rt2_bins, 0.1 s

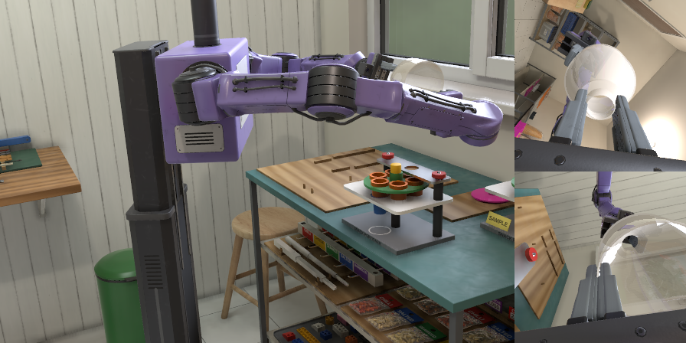R 545 -39 325, -42 91 0, 0 0 100, 3. L 499 54 378, 42 -91 0, 35 16 92, 32. Base. Camera 324 -1486 634, -11 95 -30, 99 10 -7

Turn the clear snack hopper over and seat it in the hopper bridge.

0 128 128 128 128 128 128 255 128 127 128 129 128 128 116 128 128 128
